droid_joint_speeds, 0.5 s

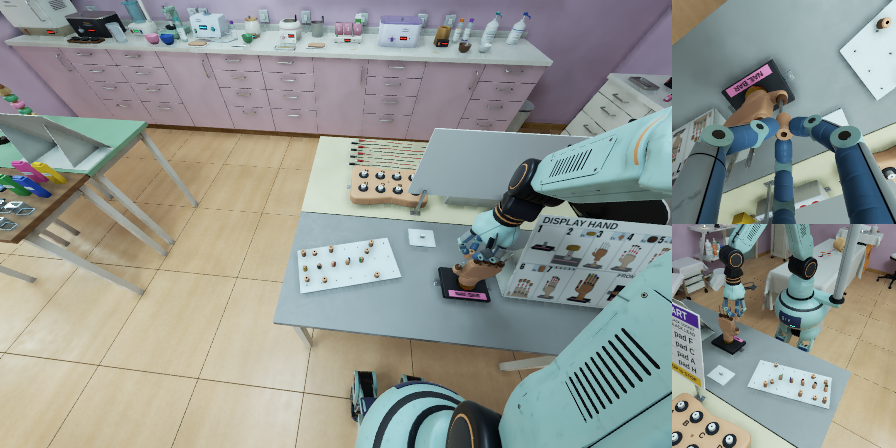R joints 19 13 118 4 43 -50, 379 -129 227, 0 0 -100, 88 48 0, 12, tips 0 -15 145, 12 7 146, -12 6 146. Torso joints 282. Base. Camera 45 216 763, 59 5 -81, 9 -100 0

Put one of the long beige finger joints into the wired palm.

[0.02, 0.02, 0.00, 0.01, -0.02, -0.02, 1.00, 0.000, 0.000, 0.000, 0.000, 0.000, 0.000, 0.000, 0.000, 0.000, 0.000, 0.000, 0.000, 0.000]
